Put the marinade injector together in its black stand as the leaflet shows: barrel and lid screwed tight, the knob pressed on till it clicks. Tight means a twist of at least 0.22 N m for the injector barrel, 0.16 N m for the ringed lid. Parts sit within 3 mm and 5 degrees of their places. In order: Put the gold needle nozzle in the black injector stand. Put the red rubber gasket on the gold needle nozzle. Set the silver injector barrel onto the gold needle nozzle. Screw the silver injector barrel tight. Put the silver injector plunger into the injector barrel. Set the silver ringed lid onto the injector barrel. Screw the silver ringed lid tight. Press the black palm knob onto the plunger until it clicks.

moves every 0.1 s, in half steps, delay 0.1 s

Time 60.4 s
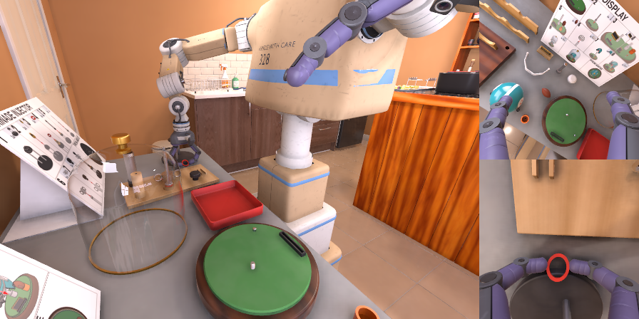C522 R448592446500600500418500443025t500478629i500519629e438490488 L529509289454583469415467541126t500575646i500426647e614447306

R502492502t500502500i500498500e497490494
R502484502
R502474500i500498500
R502468500t500502500
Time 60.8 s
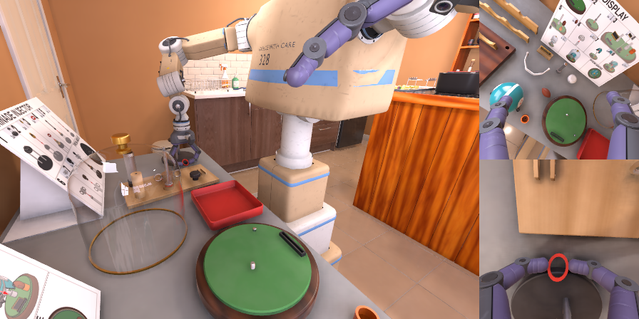C522 R448591446500600500418500443023t500479630i500518630e437489488 L529509289454583469415467541126t500575646i500426647e614447306

R502476500i500497499
hold
Rt500502499
hold
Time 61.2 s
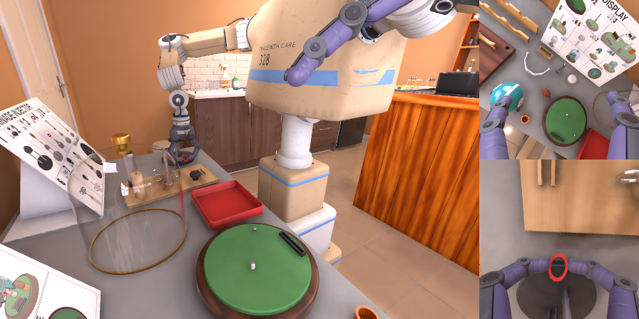C522 R448587446500600500418500443021t500480630i500517630e437486488 L529509289454583469415467541126t500575646i500426647e614447306

R501494504500496500500
R499474504497480494500t500501500i500498500
R497450507492460489500
R495426511488436484500
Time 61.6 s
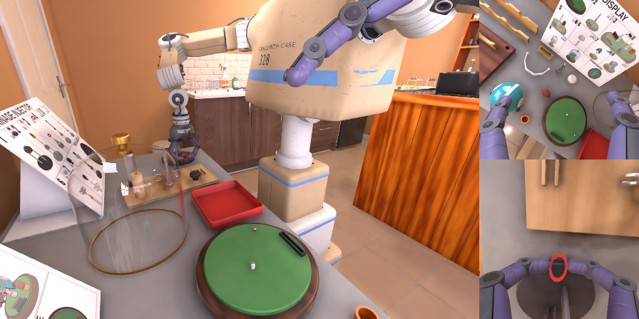C522 R448585446501600499421501438019t500481629i500517630e437485490 L529509289454583469415467541126t500575646i500426647e614447306

R494410513485420480500
R492404515486412476500e504434530
R489414520490412475500
R474442542496412472500
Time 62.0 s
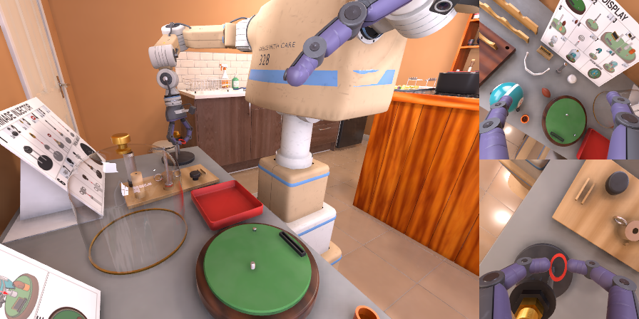C522 R447568448517598494464501407019t500481630i500517630e437473499 L529509289453583469415467541126t500575646i500426647e614447306

R461476562500416474500
R461494564503428477500
R471498551504446483500
R486498530503470492500
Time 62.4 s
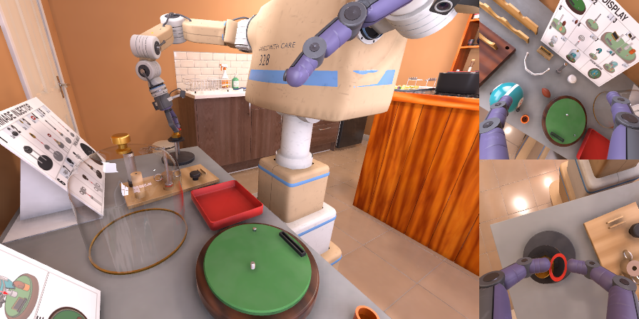C522 R441560459534594508522500402019t500481630i500517630e437467496 L529509289454583469415467541126t500575646i500426647e614447306

R495498511502490498500
R501498504
hold
Rt500502500i500497499
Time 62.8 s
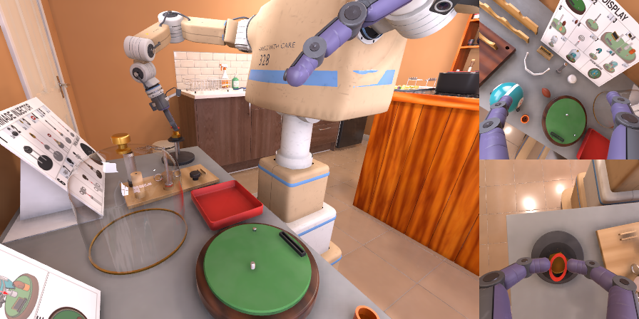C522 R439560462536592513535500406019t500481630i500517630e437467493 L529509289454583469415467541126t500575646i500426647e615447306

R500506502
R501512504i500496498
R503512504t500502499
R502508502
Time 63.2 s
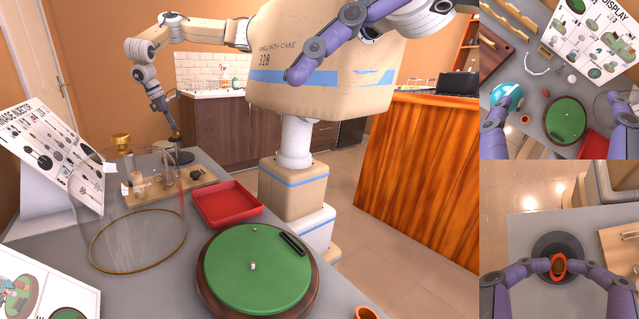C522 R439562463536592514535500406018t500482630i500516630e437468492 L529509289454583469415467541126t500575646i500426647e614447306

Ri500498500
R500502502
hold
hold
Rt500501502i500501504
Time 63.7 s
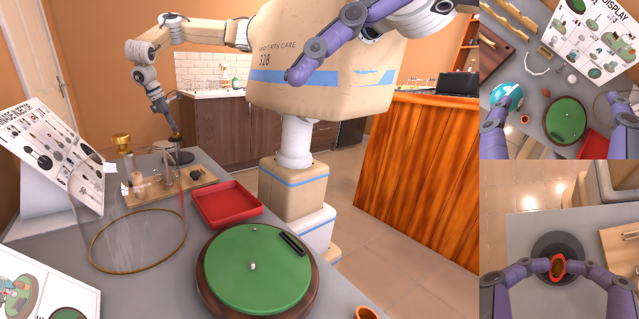C522 R439563463536592514535500406016t500482630i500514628e437468492 L529509289453583469415467541126t500575646i500426647e614447306

Rt500490509i500513513
Rt500468518i500536521
Rt500453514i500550519
Rt500458505i500553512
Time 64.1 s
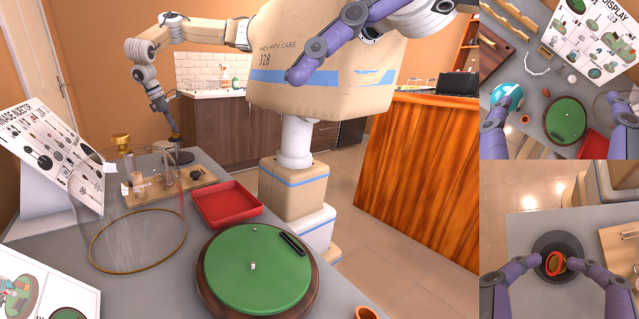C522 R438562462536592513535500406055t500460646i500531645e437468492 L529509289453583469415467541126t500575646i500426647e614447306

Rt500479499
Rt500490497i500515497
hold
R502498502t500496499i500504499
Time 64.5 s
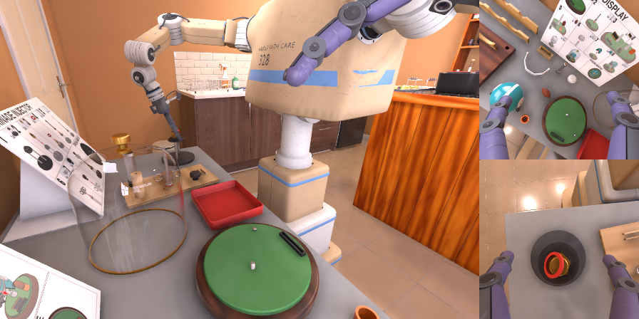C522 R439563463536592514535500406126t500427646i500572647e437469492 L529509289454583469415467541126t500575646i500426647e614447306

hold
Rt500501500
R499488508t500501500
R493472521e504480512
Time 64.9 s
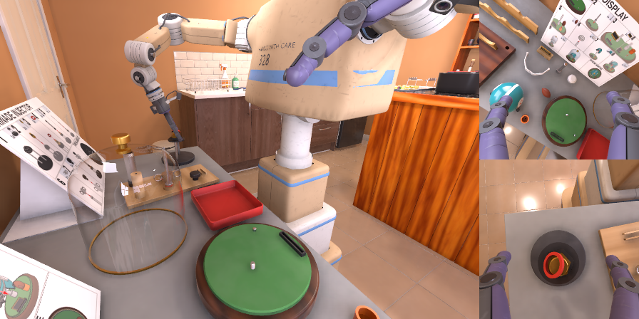C522 R439563463536592514535500406126t500425646i500574646e437469492 L529509289454583469415467541126t500575646i500426647e614447306

R484462541e507470519
R478462558
R473472567
R470486569
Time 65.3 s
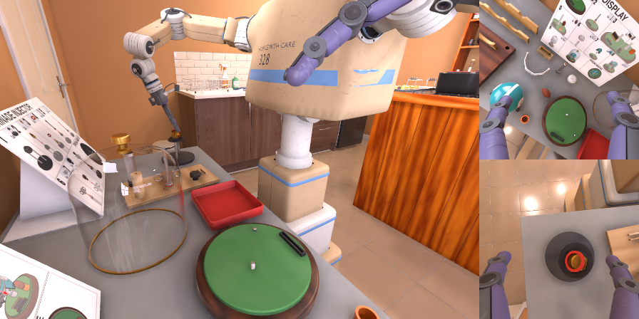C522 R435556472536592513535500406126t500425646i500574646e438464497 L529509289453583469415467541126t500575646i500426647e614447306

R476502556
R487514534
R496516513
R501508496
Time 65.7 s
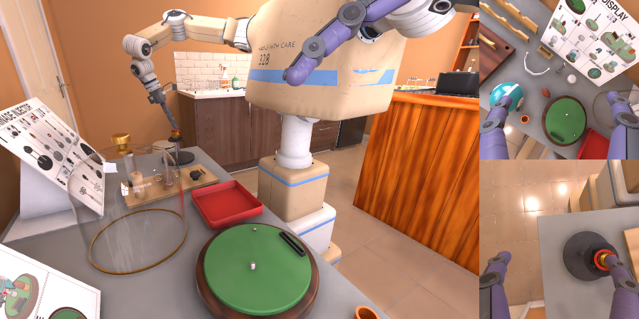C522 R430558481536592513535500406126t500425646i500574646e439464502 L529509289454583469415467541126t500575646i500426647e614447306

R502502486
R504498483
R504498483
R504498483
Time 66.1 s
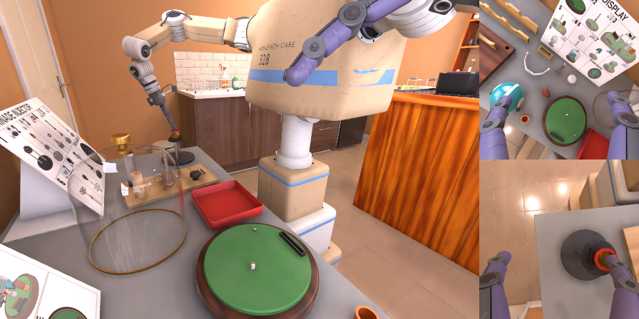C522 R430558479536592514535500406126t500425646i500574646e439465500 L529509289454583469415467541126t500575646i500426647e614447306

R502500486
R502502488
R503504490
R503506493
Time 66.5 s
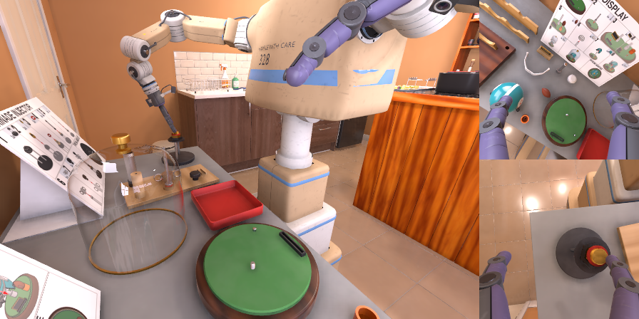C522 R430559475536592514535500406126t500425646i500574646e438465498 L529509289454583469415467541126t500575646i500426647e614447306

R503504495
R501496496
R501480496
R501464496
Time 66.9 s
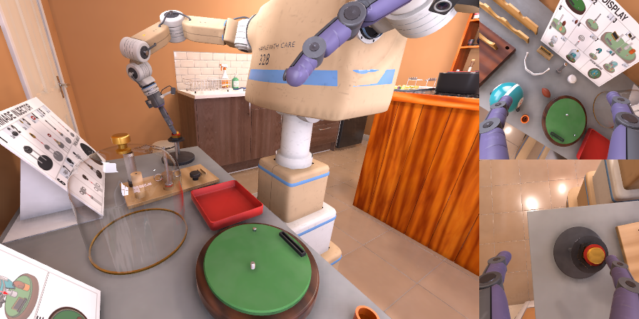C522 R430559474536592514535500406126t500425646i500574646e438466497 L529509289454583469415467541126t500575646i500426647e614447306

R504466497
hold
R502494502
hold
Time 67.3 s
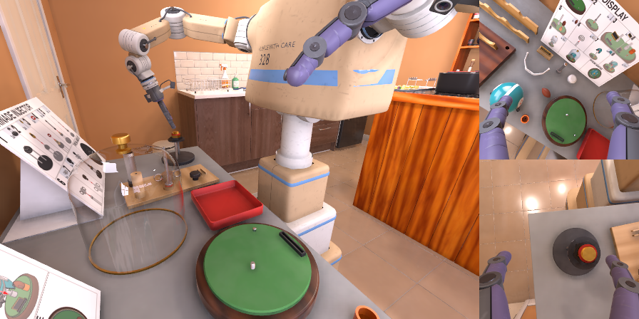C522 R431554473536592514535500406126t500425646i500574646e438463497 L529509289454583469415467541126t500575646i500426647e614447306

hold
R500498486498486502500t500513500i500488500
R498498470496472503500
R496498460495464505500t500511500i500489500
R495498454495458507500t500507500i500489500
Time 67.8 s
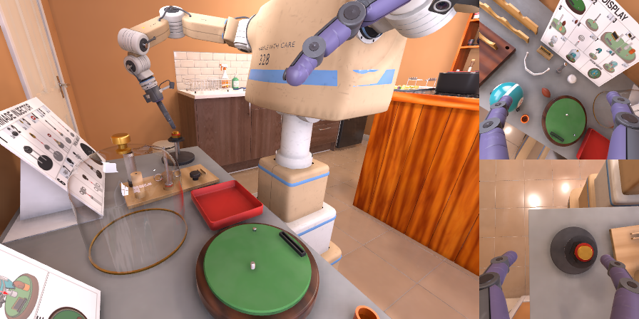C522 R430554470534593516544499410112t500436646i500564647e438462494 L529509289454583469415467541126t500575646i500426647e614447306

R495498448495450507500t500505500i500489500e500486441
R494498444493446507500t500505500i500489500e503482437
R491498439491444507500t500506500i500489500
R491498437491442507500t500507500i500489500
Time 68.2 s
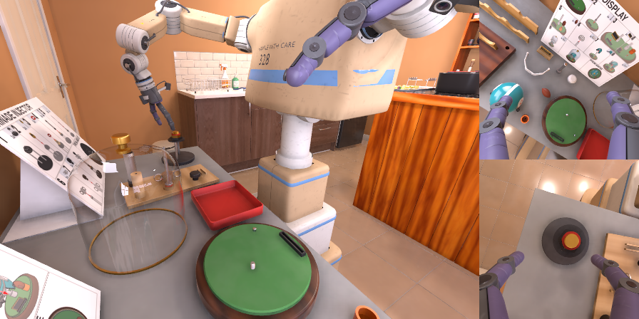C522 R428554459523595522572499431091t500444646i500551647e438460483 L529509289454583469415467541126t500575646i500426647e614447306

R491500441491442505500t500508500i500489500
R491500441490442503500t500508500i500488500
R491498441488442504500t500508500i500488500
R491498441488442504500t500508500i500495500
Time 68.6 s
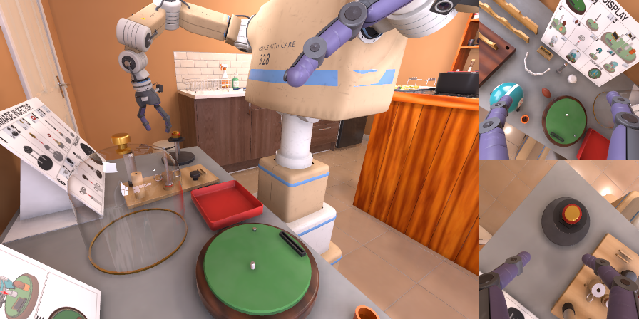C522 R426555446510597523595498467068t500453646i500538647e439458471 L529509289454583469415467541126t500575646i500426647e614447306

R491498441488442502500t500508500i500494500e507504467
R491500441488442500500t500511500e507508467
R489500441488442500500t500502500i500495499e506512471
R490498443490442499500t500510498i500483495e506512473
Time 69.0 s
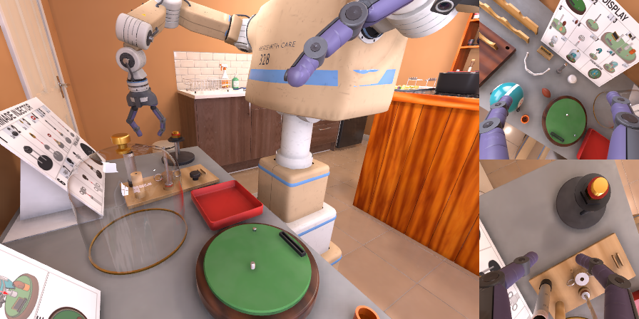C522 R423555432500599517599498510049t500464646i500530647e441458464 L529509289454583469415467541126t500575646i500426647e614447306

R491498441490442497500t500504499i500496499e508512471
R490498443490444497500t500513498i500488497e509516466
R490500443489444495500t500500501i500509502
R490500445491444495500
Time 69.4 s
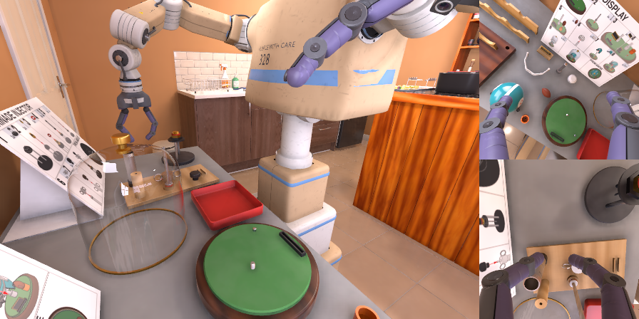C522 R421555419497600509586498550031t500473645i500520645e443460457 L529509289454583469415467541126t500575646i500426647e614447306

R491498449491448495500e515518462
R492498457491456495500e513524466
R493498463493462497500e515520465
R496498470496468499500e514518468
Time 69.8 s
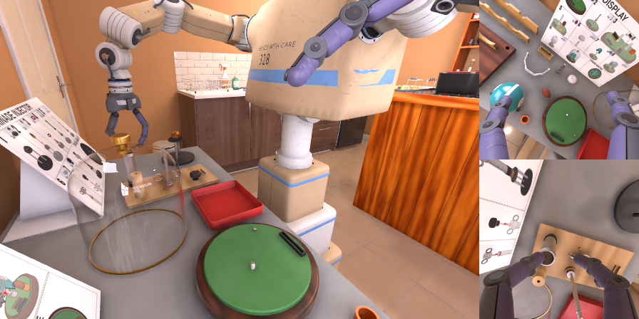C522 R419555407499600502562499579041t500471646i500528646e446464450 L529509289454583469415467541126t500575646i500426647e614446306

R500498484496482499500
R499496496498494500500
R501498504
hold
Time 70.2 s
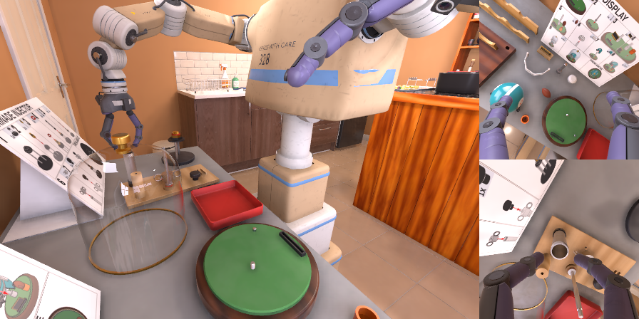C522 R418555402500600500549500587041t500471646i500528646e448466446 L529509289454583469415467541126t500575646i500426647e614446306

hold
hold
R503498506
R503498508
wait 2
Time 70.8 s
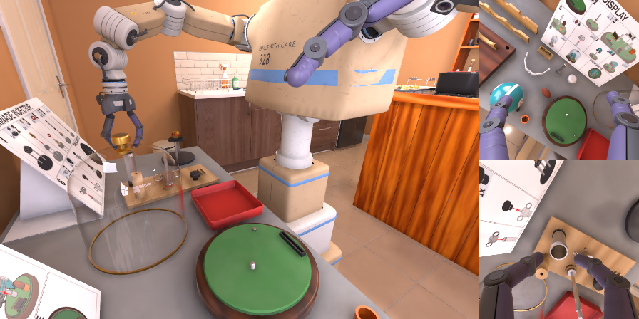C522 R418556403500600500549500587041t500471646i500528646e448466446 L529509289454583469415467541126t500575646i500426647e614446306

hold
R501516504
R501534504
R501546504
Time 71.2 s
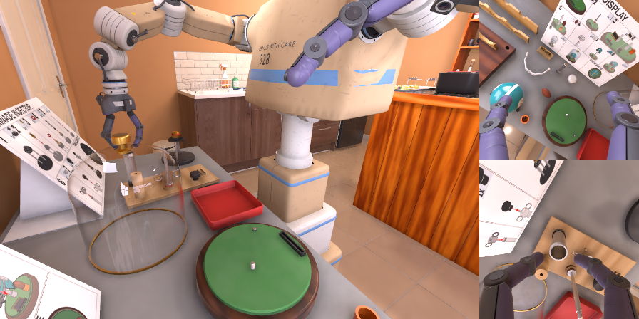C522 R418557403500600500549500587041t500471646i500528646e448467446 L529509289453583469415467541126t500575646i500426647e614446306

R500548502
R502544502e506546485
R503536504
R503520504
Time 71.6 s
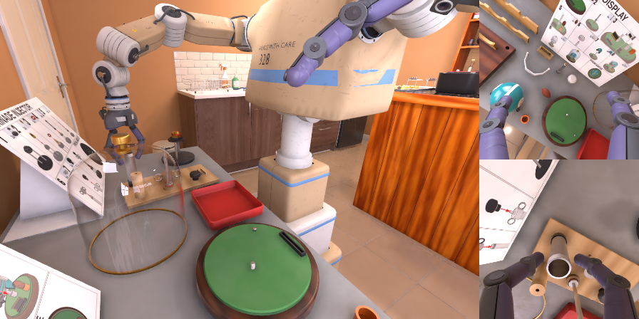C522 R418567403500600500549500587041t500471646i500528646e448474444 L529509289454583469415467541126t500575646i500426647e614447306

hold
hold
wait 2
Rt500506500i500495500
Rt500512500i500489500
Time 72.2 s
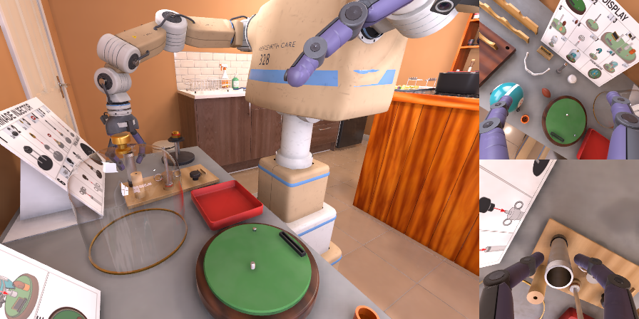C522 R418570403500600500549500587041t500471646i500528646e448477444 L529509289454583469415467541126t500575646i500426647e615447306

Rt500512500i500489500
Rt500504499i500495499
Rt500511495i500482493
Rt500523488i500466482
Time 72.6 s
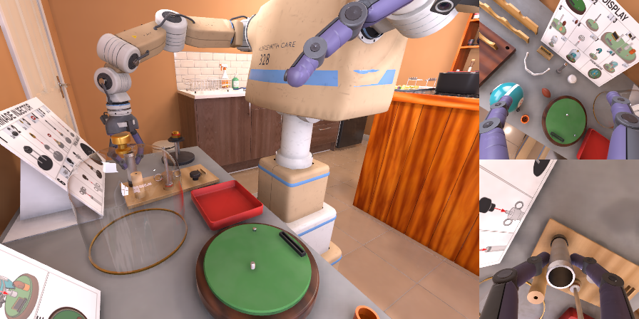C522 R418570403500600500549500587026t500480647i500522647e448477444 L529509289454583469415467541126t500575646i500426647e615447306

Rt500529484i500459475
hold
R503490504t500529485i500458475
R503472504
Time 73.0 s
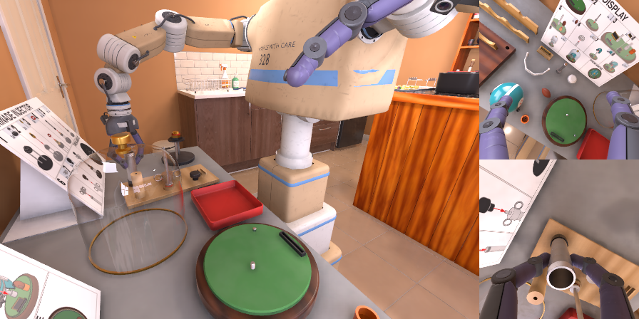C522 R418570403500600500549500587022t500482645i500520645e448477444 L529509289454583469415467541126t500575646i500426647e615447306

R501452504
R503438508500498500500
R506432511500494500500
R510446525500480498500
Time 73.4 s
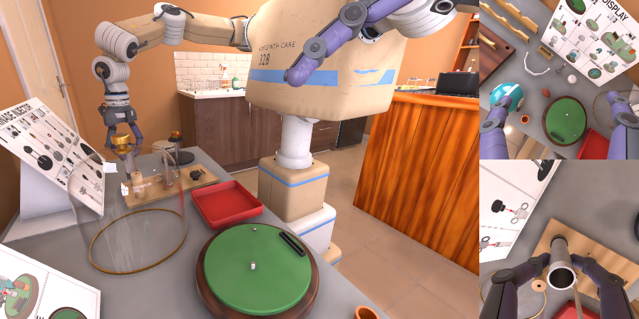C522 R418562403499600500549500587022t500482645i500520646e447471446 L529509289454583469415467541126t500575646i500426647e615447306

R514462542500464498500
R520470566500444500500
R526470581500428500500
R532468592500416498500
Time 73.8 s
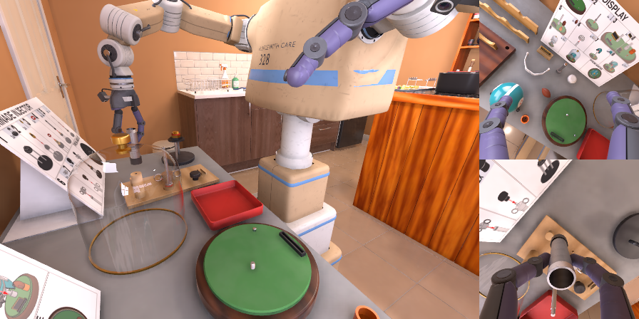C522 R420553411499600500525500597022t500482645i500520646e443461457 L529509289453583470415467541126t500575646i500426647e615447306

R534466596502410498500
R535464600502408498500e495466594
R532466598502408498500e502472595
R530466597502408498500
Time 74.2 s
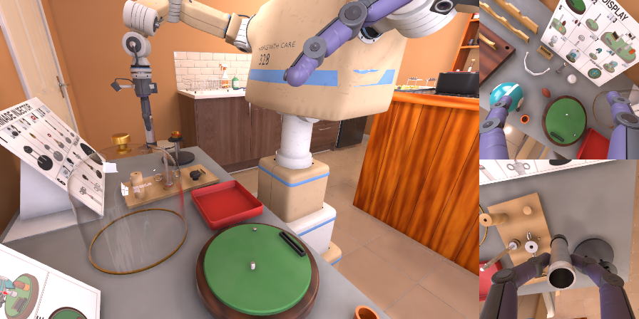C522 R427546430499600500462500593022t500482645i500520646e440452478 L529509289453583470415467541126t500575646i500426647e615447306

R532466598502410500500
R532466598502410500500
R532468592502414498500
R525472577502428498500
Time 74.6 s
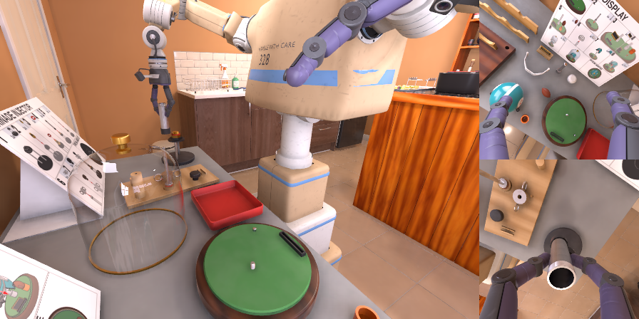C522 R433540450499600499414499550022t500482645i500520645e444446499 L529509289453583470415467541126t500575646i500426647e615447306

R518480556502448498500
R508488529502474498500
R504494512502490500500
R502498502502498500500
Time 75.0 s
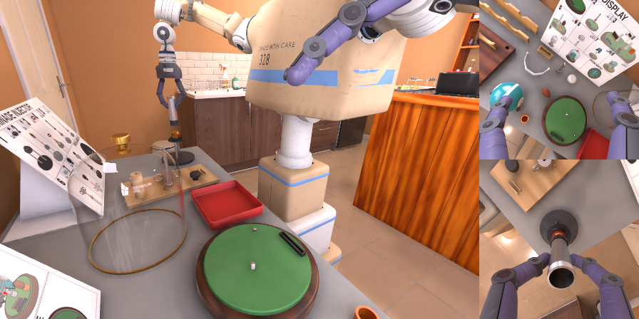C522 R437536462500600499401500513022t500482645i500520645e448446512 L529509289454583469415467541126t500575646i500426647e614447306

hold
R502500502
R502512502
R502526502
